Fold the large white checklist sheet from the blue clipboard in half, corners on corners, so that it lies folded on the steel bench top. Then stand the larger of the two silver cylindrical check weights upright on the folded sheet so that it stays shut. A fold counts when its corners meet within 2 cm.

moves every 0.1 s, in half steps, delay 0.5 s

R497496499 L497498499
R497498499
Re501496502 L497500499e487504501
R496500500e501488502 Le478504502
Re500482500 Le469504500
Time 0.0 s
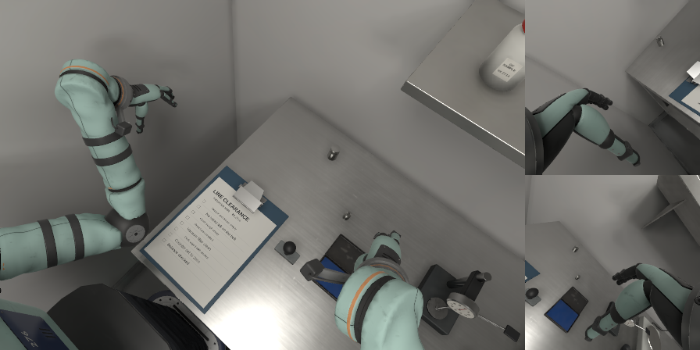C565 R550636273500600500565500576080t513490603i518589604m503590605e541605182 L449663359500600500436500424081t513510603i518411604m503410605e439675298

Re500480500 Le464504499
Re500476500 Le458500498
R497498499e500474500 Le456498497
Re501474502 Le456496497
Re501476502 L496500500e457494496
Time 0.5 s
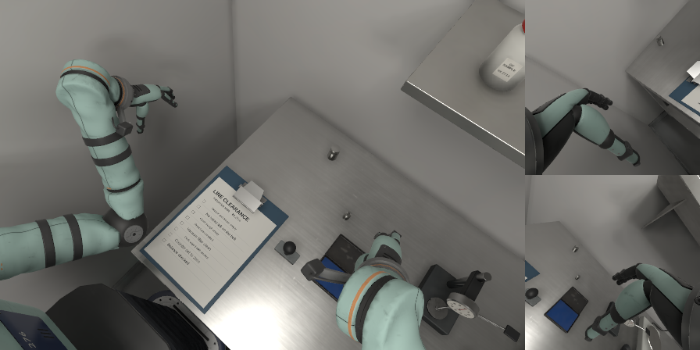C565 R550637273500600500565500576080t513490603i518589604m503590605e541603182 L449663359500600500436500424081t513510603i518411604m503410605e435675297

Re501476502 Le462492496
R497496499e501478502 L497498499e466490495
Re501484502 Le473492496
Re501488502 L497496499e482492497
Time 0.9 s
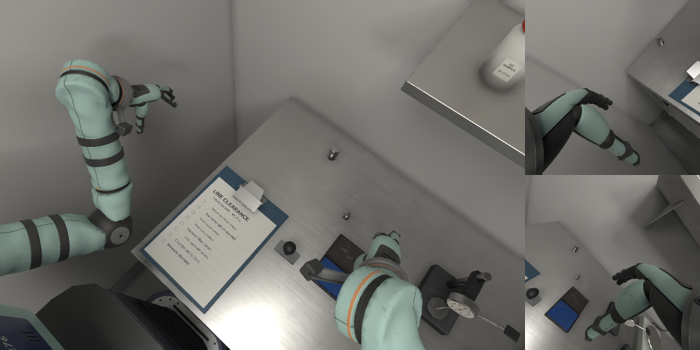C565 R550637273500600500565500576080t513490603i518589604m503590605e541597181 L449663358499600500436500424081t513510603i518411604m503410605e427674296

Le490496499
hold
hold
hold
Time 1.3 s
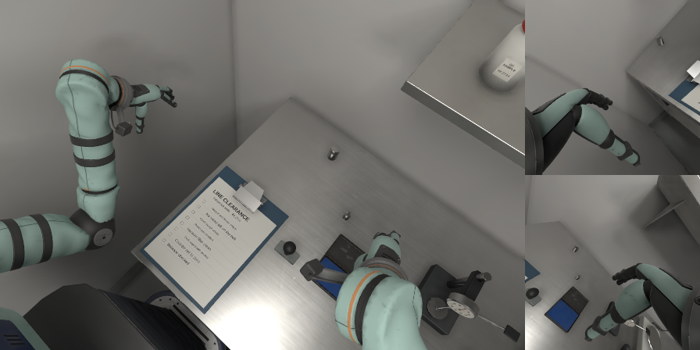C565 R550636273500600500565500576080t513490603i518589604m503590605e541592181 L449663358500600500436500424081t513510603i518411604m503410605e420672295

hold
hold
R494496502
R487500509503502505500
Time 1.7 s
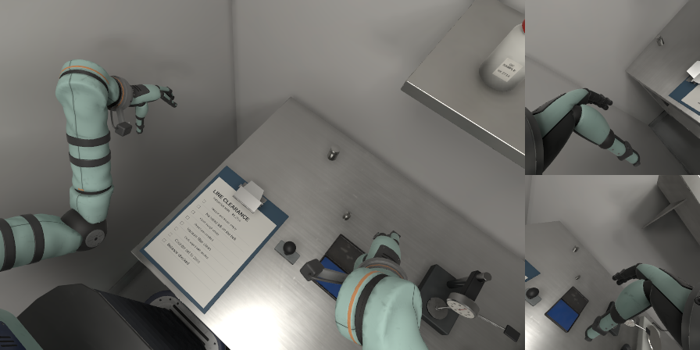C565 R550637273500600500564500576080t513490603i518589604m503590605e541591181 L449663359500600500436500424081t513510603i518411604m503410605e418672295

R474504519510502515500
R461510532513504525500e505508518
R444516543517506534500e506512525
R429518552520510546500e506514532
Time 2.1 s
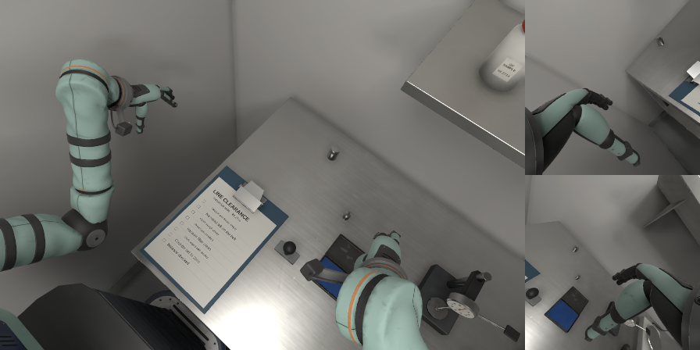C565 R550637274500600500565500576080t513490603i518589604m503590605e541591181 L449663359500600500436500424081t513510603i518411604m503410605e419672295

R414518562523514559500e508524535
R401512568524520570500e508530542
R392504569522524583500e506530543
R387496572519530597500e505540549
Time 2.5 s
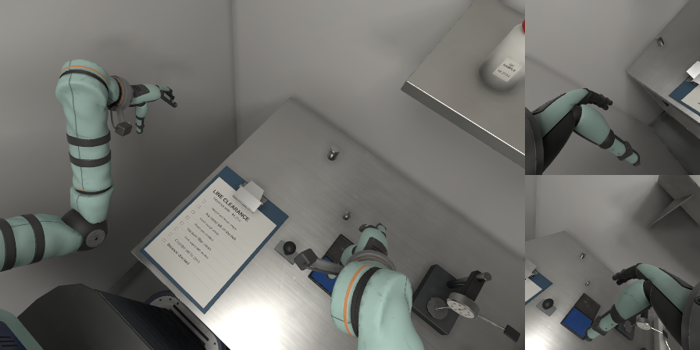C565 R541640280482598509567505574080t513490603i518589604m503590605e542593185 L449663359500600500436500424081t513510603i518411604m503410605e419672295

R386484575514536612500e503546553
R395474574508542621500e499548555
R413466572500546630500e497556552
R436464571492548640500e492560555
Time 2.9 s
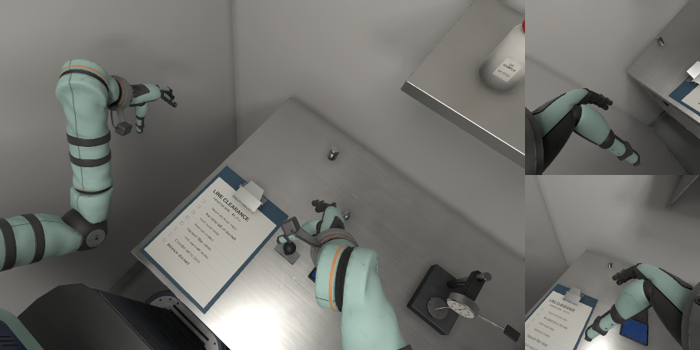C565 R519642295439574529568530567080t513490603i518589604m503590605e544598193 L449663359500600500436500424081t513510603i518411604m503410605e419672295

R463466569485550645500
R490468566480550648500
R507486560477548650500
R522504553476546653500e479558545
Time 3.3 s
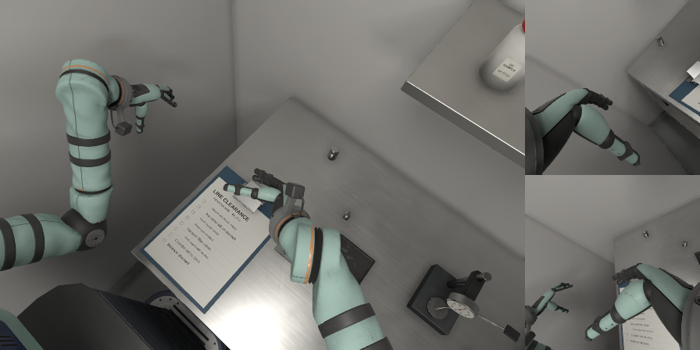C565 R496635313417502556537577552080t513490603i518589604m503590605e543608205 L449663359500600500436500424081t513510603i518411604m503410605e418672295

R529526546476546653500e476552541
R534544538479544649500e473554539
R532558527481544645500e470552535
R527568516487546639500e469548534
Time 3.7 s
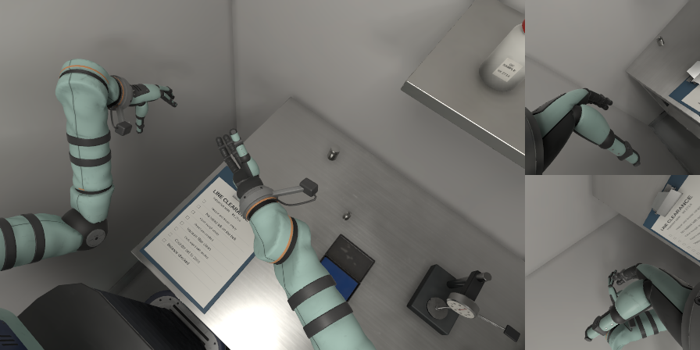C565 R495628328477448582457581539080t513490603i518589604m503590605e540621215 L449663359500600500436500424081t513510603i518411604m503410605e419672295

R520576506490548630500e470544531
R511580498494548620500e469540529
R502580492497548611500e468538525
R496576486500550600500e467536523
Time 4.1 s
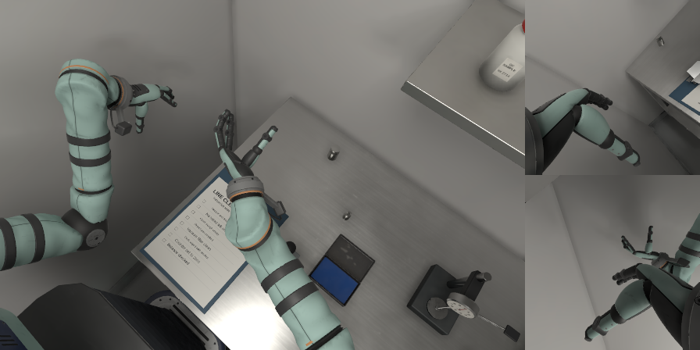C565 R505638337551483584416509553080t513490603i518589604m503590605e535632223 L449663359500600500436500424081t513510603i518411604m503410605e419672295

R490572480501550587500e469532522
R484566479501548575500e471528518
R482556479500542564500e473524517
R482546479501540554500e475520513
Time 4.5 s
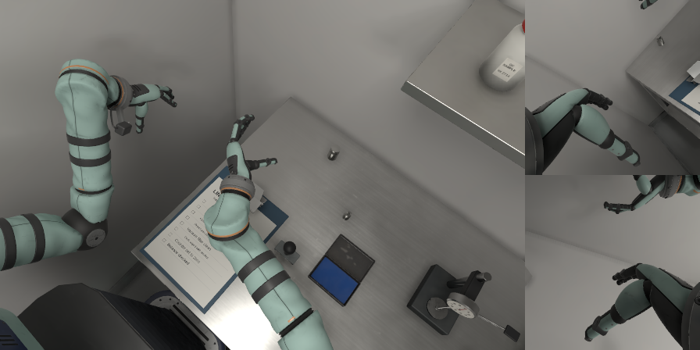C565 R508658337564546561461451578080t513490603i518589604m503590605e528641229 L449663359500600500436500424081t513510603i518411604m503410605e419672295

R483540477502536544500e479518511
R483530480502530532500e482514509
R486522485501522523500e487510509
R491514489501516516500e490506506
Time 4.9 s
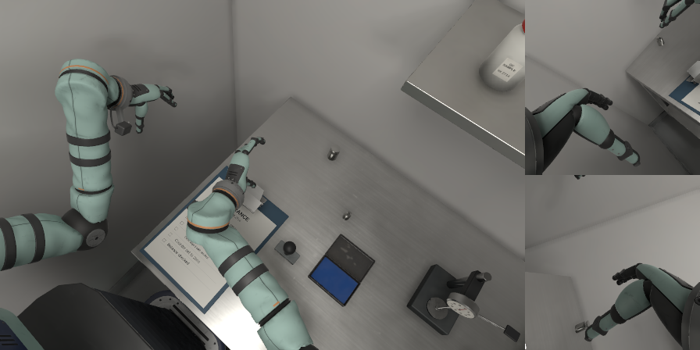C565 R505674333544579541522445581080t513490603i518589604m503590605e522647233 L449663359500600500436500424081t513510603i518411604m503410605e419672295

R495508492500510512500e493504504
hold
R498498497
hold
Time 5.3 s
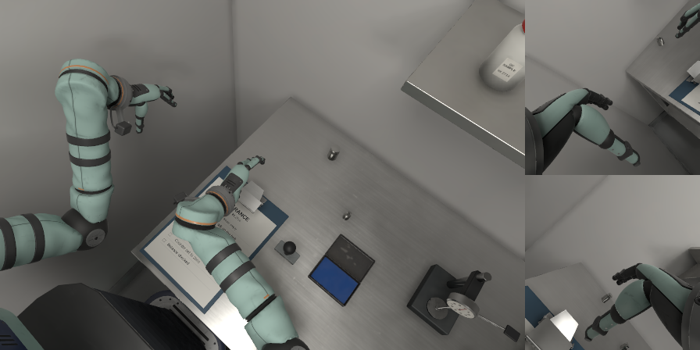C565 R501683329530589534553455572080t513490603i518589604m503590605e518651235 L449663359500600500436500424081t513510603i518411604m503410605e419672295

hold
hold
hold
hold
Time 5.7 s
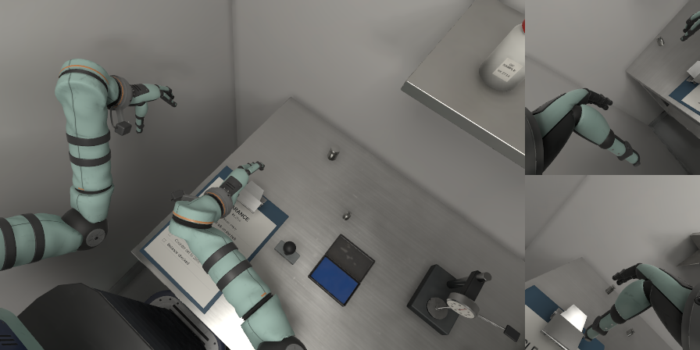C565 R500684328527591532559458569080t513490603i518589604m503590605e517651235 L449663359500600500436500424081t513510603i518411604m503410605e419672295

R498494497
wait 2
R501516497t500501500i500499500m500499500 L498506501506500494500e465520508
R499536498t500506501i500494501m500493500 L500518504514500489500e428538513
R496548498t500511501i500488501m500488500 L501528509520500483500e400548511
R498552497t500508501i500488501m500488500 L502536511524500478500e386546504
R499544498t500506500i500495500m500495500 L503542512526502474500e384540496
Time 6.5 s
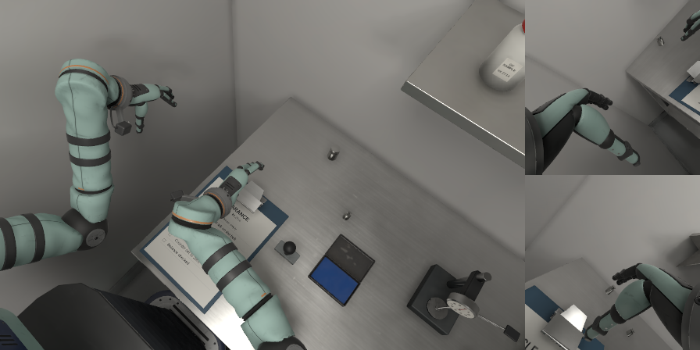C565 R500684328527591532559458569080t513490603i518589604m503590605e517651235 L449663359500600500436500424081t513510603i518411604m503410605e419672295

R499530498t500505500i500496500m500495500 L505542511528502473500e388532491
R500514496i500498500m500497500 L505544511529500475500e397522487
R501502497t500508501i500495500m500496500 L505544511527500476500e411514483
Rt500502500i500499500m500499500 L505544511527502476500
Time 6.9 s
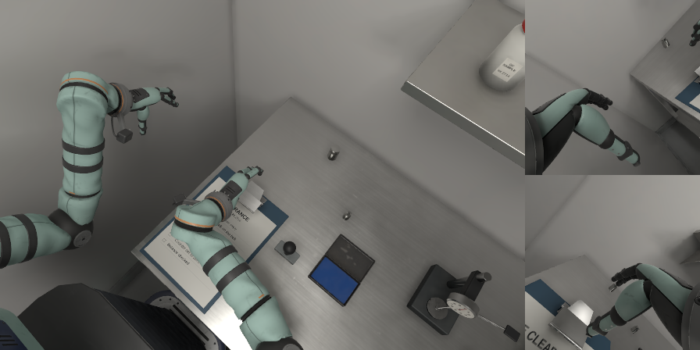C565 R500693327527591532559458569071t513497604i518580605m503581605e515654234 L450668361509599511437514424081t513510603i518411604m503410605e399681296

L506544513529502475500
L505540511527502476500
Ri500501500 L504534510524502478500
L504526507518500484500
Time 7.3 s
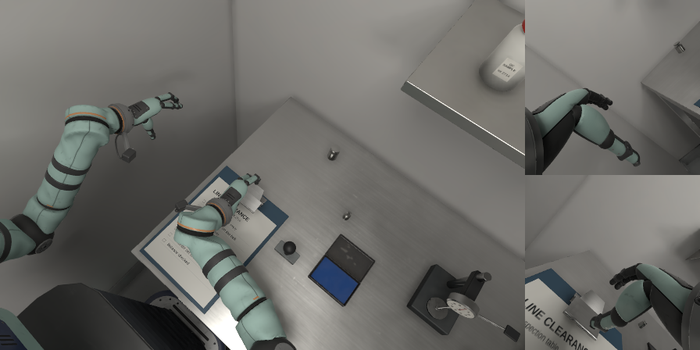C565 R500699327527591532558458569060t513503605i518575606m504575605e514656234 L451678365526591531441541430081t513510603i518411604m503410605e378686293

L504516502512500490500
L502506499506500494500
hold
L499496498
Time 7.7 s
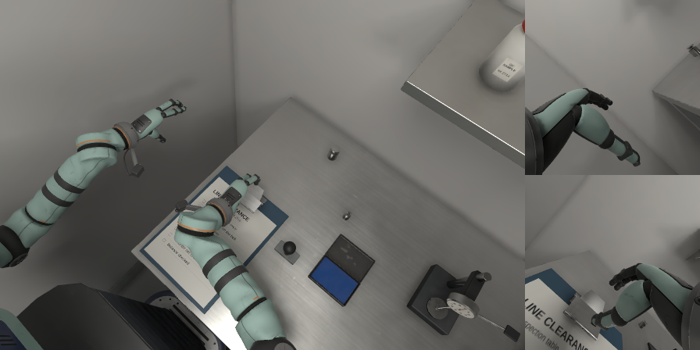C565 R500699328527591532558458569057t513505605i518574606m504574605e514656234 L453687369541578548449563441081t513510603i518411604m503410605e370689286

hold
hold
hold
L501494497
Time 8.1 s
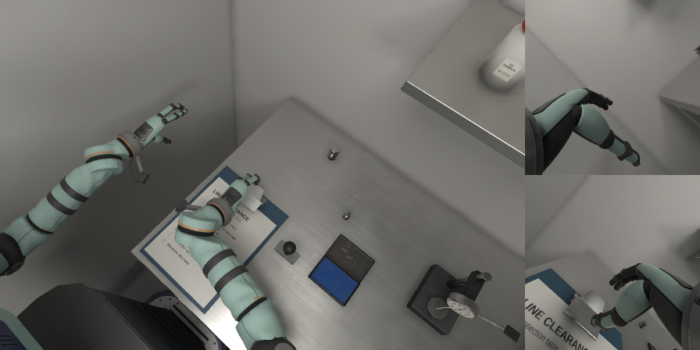C565 R500699328527591532558458569057t513504605i518574606m504574605e514656234 L454691370546571553454571446081t513510603i518411604m503410605e370689284

L500492496
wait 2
L501496497
hold
R501504497
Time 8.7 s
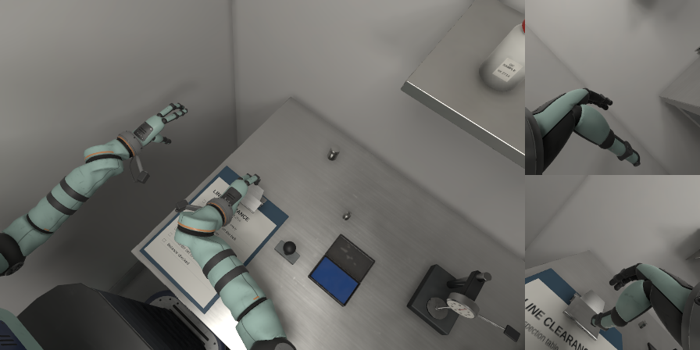C565 R500699328527591532559458569057t513504605i518574606m504574605e514656234 L454690370546571553454571446081t513510603i518411604m503410605e370689284

R500522496
R500536496
R500536496
R498530497
R498524497e490504506
R501518497e494500506
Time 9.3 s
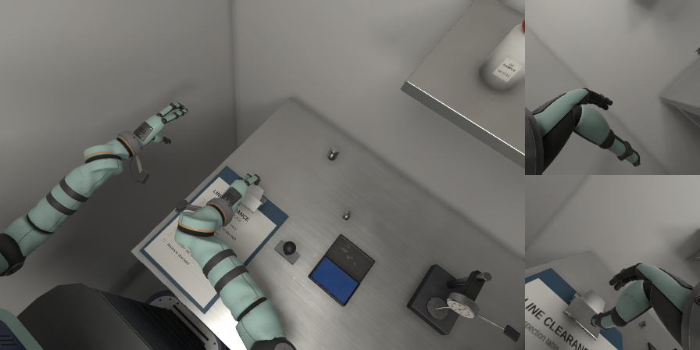C565 R500700328527591532559458569057t513504605i518574606m504575605e513657234 L454690369546571553454571446081t513510603i518411604m503410605e370689284

hold
hold
R502502499t500498500
hold
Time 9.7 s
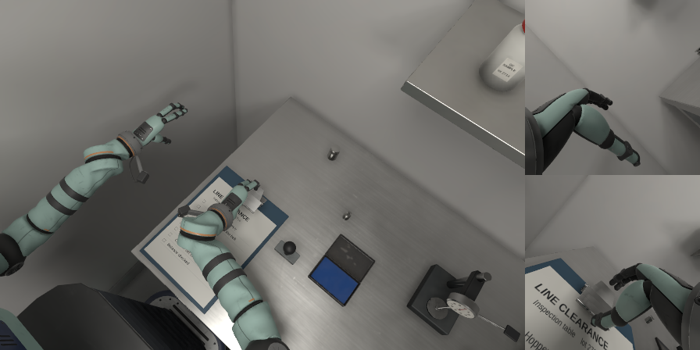C565 R500708327527591532559458569057t513504605i518574606m504575605e511659234 L454690369546571553454571446081t513510603i518411604m503410605e370689284

R503502501498502501500
R504500502493502507500t500497500
R506498506486500511500
R508496509483500514500
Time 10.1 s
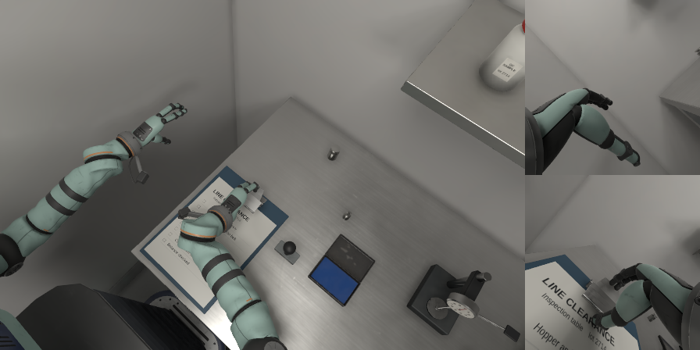C565 R500709327527591532559458569056t513506604i518574606m504575605e511659235 L453690369546571553454571446081t513510603i518411604m503410605e371689284

R507496507482500516500
R503498505487500513500t501500500
R504508502493500507500t500501500
R505520504495500503500
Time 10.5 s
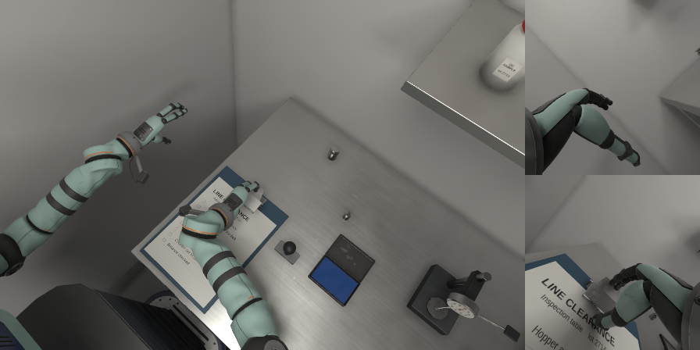C565 R500710328522594526561466572058t512504604i518574606m504575605e511657236 L454690369546571553454571446081t513510603i518411604m503410605e371689284

R505524504t500501500
hold
Ri501499500
hold
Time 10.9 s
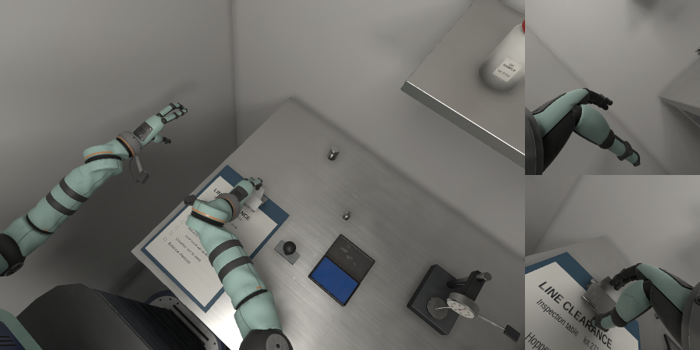C565 R501710329514597517563478574059t513503604i517575605m504575605e511655238 L453690369546571553454571446081t513510603i518411604m503410605e370689284

hold
Rt498489500i499500500
Rt497486498
Rt497481496
R503516498t496475489i500501500
Rt497478488
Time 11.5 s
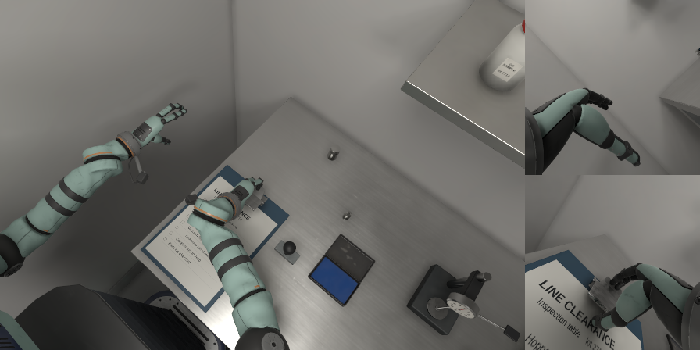C565 R501711330514598517563478574059t512503604i517575605m503575604e510655239 L453690369546571554454571446081t513510603i518411604m503410605e371689284

Rt497484490
Rt499495497m500499500
Rt501503503
Rt502506505
